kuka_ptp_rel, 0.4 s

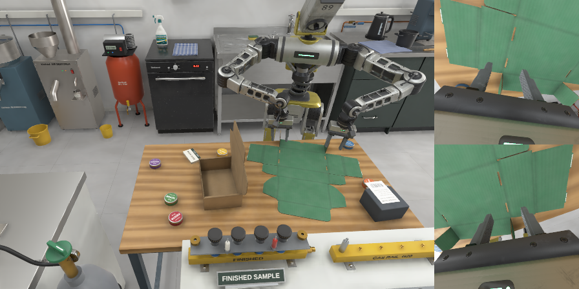R joints 75 32 -97 108 74 -75 78, 377 -70 99, 0 9 -100, 0 -100 -9, 55. L joints 80 52 -103 114 78 -69 64, 377 186 99, 0 -10 -100, 0 -100 10, 55. Torso joints 477. Base. Camera 1501 -129 883, -78 -18 -61, -23 97 1

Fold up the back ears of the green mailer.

R: PTP_REL {A1 -0.50, A2 -3.79, A3 0.13, A4 -23.70, A5 5.72, A6 3.72, A7 -20.16}
L: PTP_REL {A1 -2.36, A2 -8.01, A3 1.72, A4 -25.93, A5 6.76, A6 1.99, A7 -18.83}
